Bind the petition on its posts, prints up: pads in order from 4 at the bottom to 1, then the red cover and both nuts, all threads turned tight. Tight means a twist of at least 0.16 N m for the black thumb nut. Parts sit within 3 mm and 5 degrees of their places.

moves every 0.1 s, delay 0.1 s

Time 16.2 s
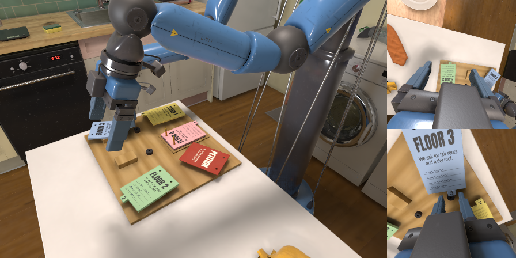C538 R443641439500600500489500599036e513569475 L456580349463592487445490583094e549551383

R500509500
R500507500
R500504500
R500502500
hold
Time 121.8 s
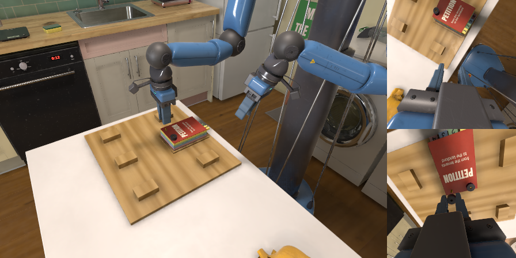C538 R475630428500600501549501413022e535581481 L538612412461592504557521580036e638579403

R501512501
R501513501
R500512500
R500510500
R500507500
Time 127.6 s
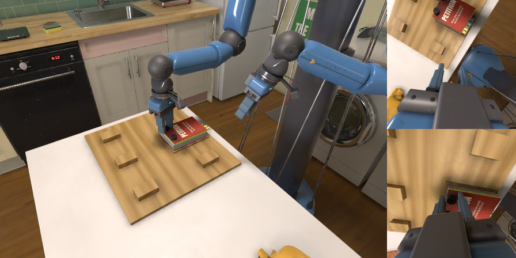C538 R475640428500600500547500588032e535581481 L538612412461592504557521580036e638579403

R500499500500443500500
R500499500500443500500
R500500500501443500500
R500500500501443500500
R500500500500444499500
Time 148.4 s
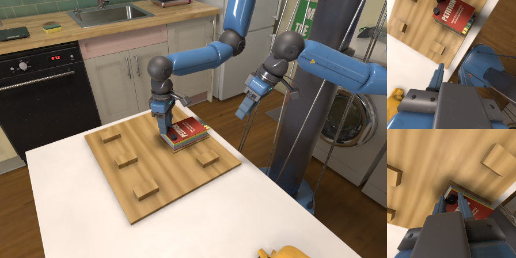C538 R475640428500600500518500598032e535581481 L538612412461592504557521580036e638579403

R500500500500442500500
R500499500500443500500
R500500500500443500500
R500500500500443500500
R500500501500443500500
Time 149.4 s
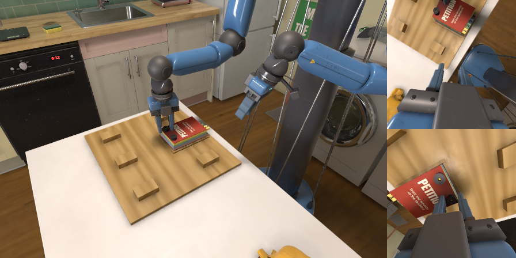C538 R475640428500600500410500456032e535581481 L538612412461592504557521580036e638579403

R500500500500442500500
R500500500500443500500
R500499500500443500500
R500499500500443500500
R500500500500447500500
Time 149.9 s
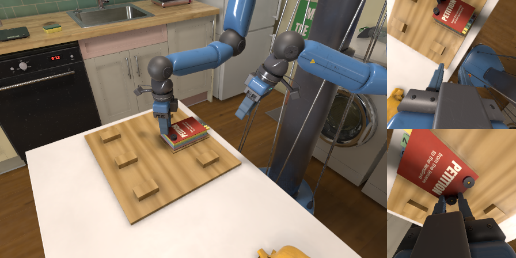C538 R475640428500600500498500400032e535581481 L538612412461592504557521580036e638579403

R500500500500467500500
R500500500500489500500
hold
hold
R500500500500501500468
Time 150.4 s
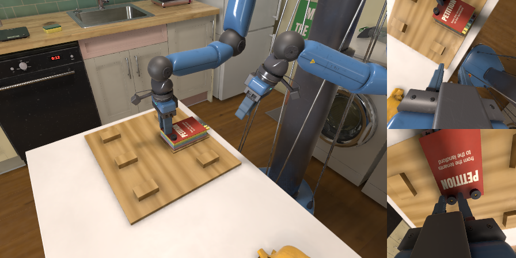C538 R475640428500600500548500412032e535581481 L538612412461592504557521580036e638579403

R500500500500503500500
R500499500500507500500
R500499500500513500500
R500500500500527500500
R500500500500539500500
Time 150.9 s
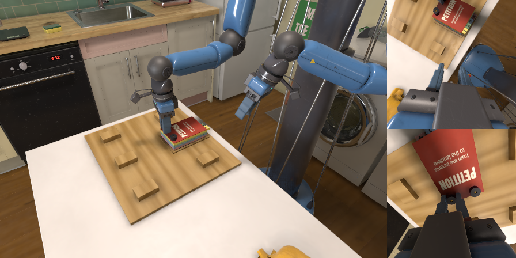C538 R475640428500600500532500405022e535581481 L538612412461592504557521580036e638579403

R500500500500544500500
R500500500500545500500
R500500500500545500500
R500500500500545500500
R500500500500545500500
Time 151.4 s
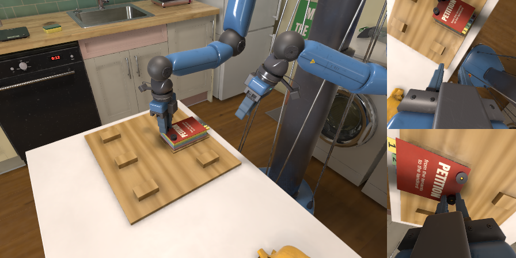C538 R475640428500600500443500418022e535581481 L538612412461592504557521580036e638579403

R500500500500545500500
R500500500500546500500
R500500500500544500500
R500500500500490500500
hold
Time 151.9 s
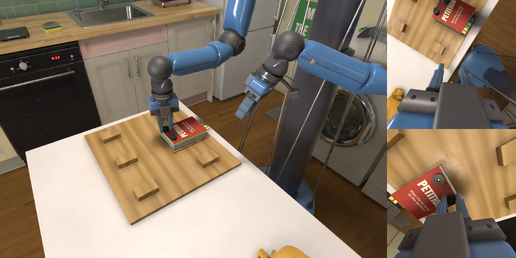C538 R475640428500600500405500468022e535581481 L538612412461592504557521580036e638579403

hold
hold
hold
R500500500500504500500
R500500500500508500500
R500500500500507500500
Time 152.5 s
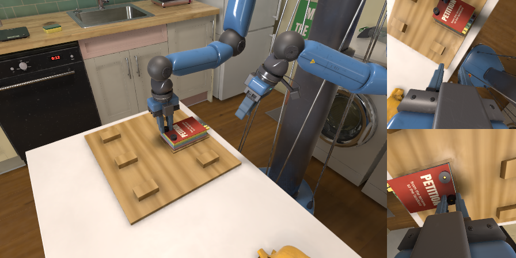C538 R475640428500600500413500450022e535581481 L538612412461592504557521580036e638579403

hold
hold
hold
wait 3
R500500500500513500500
R500500500500522500500
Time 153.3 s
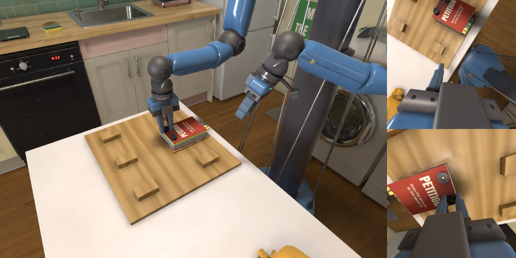C538 R475640428500600500410500457022e535581481 L538612412461592504557521580036e638579403

R500500500500516500500
hold
hold
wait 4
R500500500500515500500
R500500500500529500500
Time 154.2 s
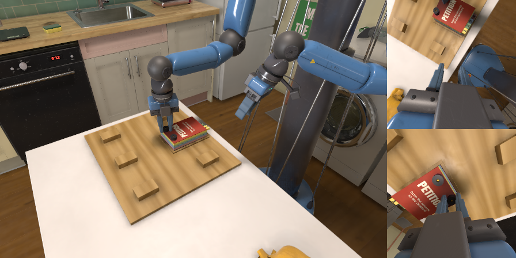C538 R475640428500600500404500474022e535581481 L538612412461592504557521580036e638579403

R500500500500534500500
R500500500500532500500
R500500500500520500500
R500500501500508500500
hold
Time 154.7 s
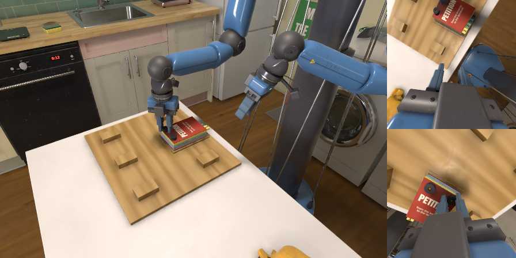C538 R475640428500600500402500522022e535581481 L538612412461592504557521580036e638579403

hold
hold
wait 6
R500500500500512500500
R500500500500521500500
R500500500500515500500
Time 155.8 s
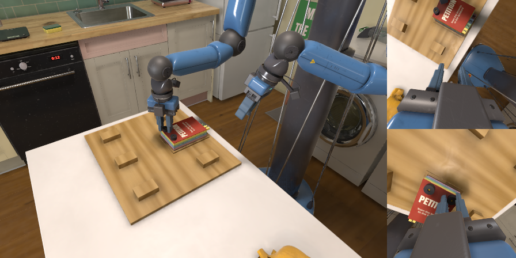C538 R475640428500600500405500530022e535581481 L538612412461592504557521580036e638579403

hold
hold
R500500500500502500500
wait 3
R500500500500501500515
hold
hold
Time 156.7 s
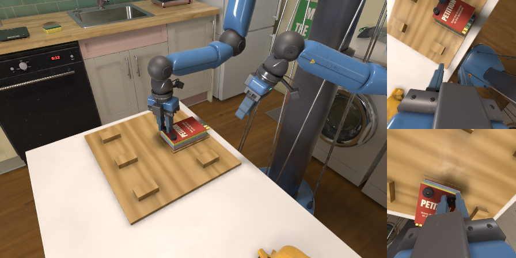C538 R475640428500600500409500542022e535581481 L538612412461592504557521580036e638579403

hold
hold
hold
R500493500
R500481500
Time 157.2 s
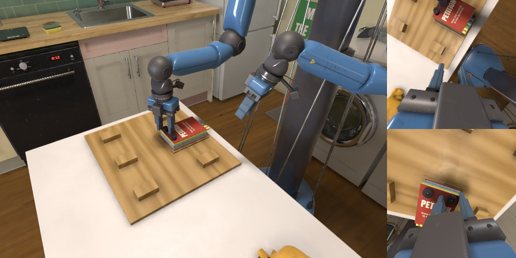C538 R475640428500600500409500543037e535581481 L538612412461592504557521580036e638579403

R501470500
R501462500
R500464500
R500474500
R500485500
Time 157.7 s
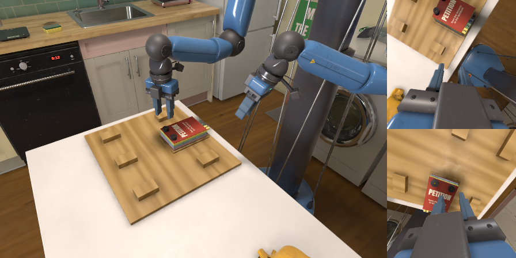C538 R475623428500600499410500543037e534581481 L538612412461592504557521580036e638579403

R500494500
hold
hold
hold
hold
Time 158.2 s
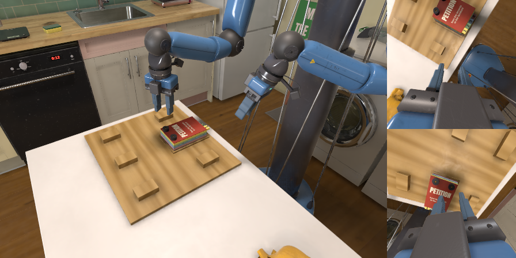C538 R475620428500600500409500543037e534581480 L538612412461592504557521580036e638579403

hold
hold
hold
hold
hold
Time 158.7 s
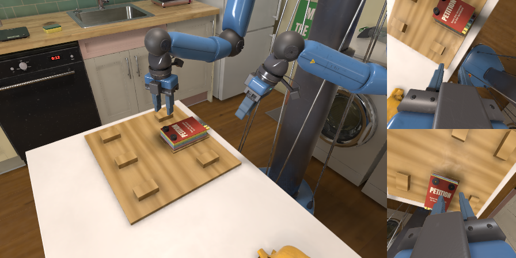C538 R475620428500600500409500543037e534581480 L538612412461592504557521580036e638579403

done
